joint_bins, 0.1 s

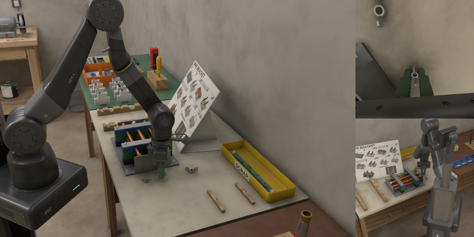R joints -44 44 103 0 32 20, 403 243 24, 0 0 -100, 41 -91 0, 13. Torso joints 517. Base. Camera 851 -603 724, -37 81 -45, 91 42 2

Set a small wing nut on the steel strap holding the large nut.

128 120 127 128 136 126 0 128 128 128 128
